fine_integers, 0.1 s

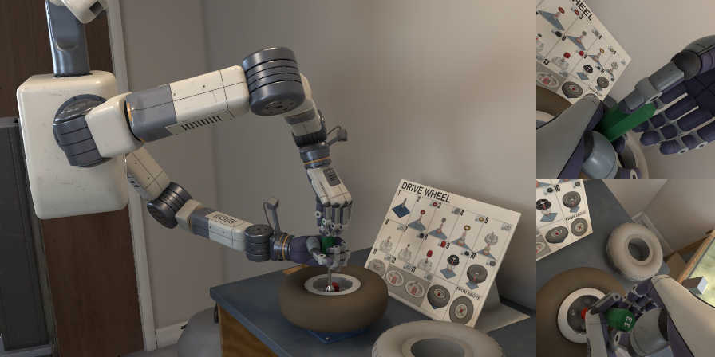R 554 -101 1107, -17 30 -94, 45 -83 -34, 25, tips 15 28 124, 21 69 125, 4 67 125, -12 65 122, -28 67 109. L 569 -157 1052, 23 -97 -3, -97 -23 6, 10, tips 9 -8 123, 20 -32 83, 5 -33 82, -9 -30 79, -18 -32 71. Base. Camera 86 -1429 1562, 24 94 -24, 96 -26 -6
55351,-10101,110657,-27142,-6877,1260,2528,1519,2798,12371,2109,6945,12533,398,6707,12463,-1240,6481,12188,-2773,6665,10897,56869,-15680,105217,14251,-10636,13147,964,918,-767,12347,1976,-3180,8343,516,-3282,8234,-944,-3041,7945,-1793,-3234,7095,0,0,0

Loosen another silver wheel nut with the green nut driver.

55329,-10046,110653,-24704,-13741,2471,945,2020,6840,10420,2014,4296,11583,443,5504,12011,-1241,6368,12188,-2768,6543,10896,56869,-15696,105223,14270,-10622,13176,990,988,-782,12332,1977,-3173,8343,513,-3273,8232,-957,-3020,7797,-1745,-3216,7129,-17,-5,3
